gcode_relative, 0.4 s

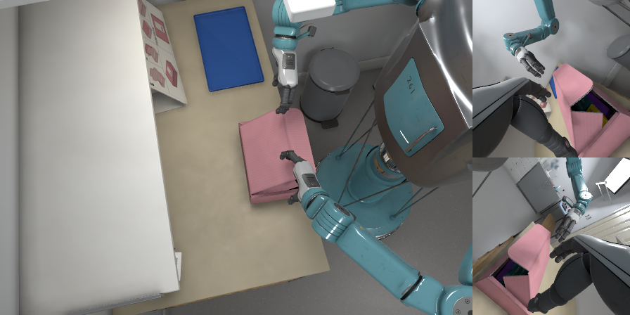R 435 -146 216, 27 14 -95, 6 99 16, 84, tips 15 -3 124, 21 96 125, 4 96 125. L 464 89 192, 32 -28 -90, 12 96 -25, 96, tips 15 12 123, 21 -106 124, 4 -106 126. Base. Camera 641 353 1135, -5 -35 -94, -98 21 -2

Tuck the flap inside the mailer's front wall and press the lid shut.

T1 G91 G1 X-10.1 Y40.9 Z-4.9 A3.0 B7.1 C-21.9 S62.0
T1 M100 (thumb) 0.2 5.4 0.0
T1 M100 (index) -0.1 -5.1 -0.1
T1 M100 (middle) 0.1 -6.7 0.0
T2 G91 G1 X11.5 Y16.7 Z-20.6 A-14.9 B6.6 C16.0 S96.0
